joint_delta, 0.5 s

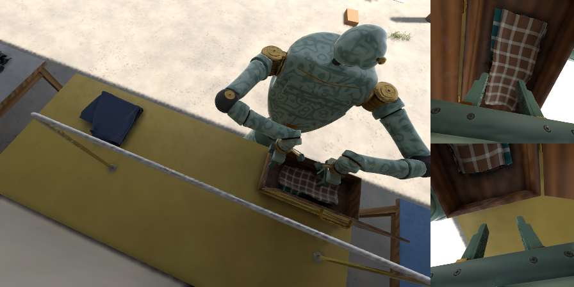R joints 100 25 -100 115 113 -97 30, 404 -60 194, 11 0 -99, 99 1 11, 51. L joints 88 47 -87 124 112 -108 21, 407 180 190, 10 0 -99, -99 -1 -10, 50. Torso joints 352. Base. Camera 807 -259 1073, -39 -9 -92, -36 93 6

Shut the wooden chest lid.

R501497500499501499502500 L499503501502499501498500 B527358500
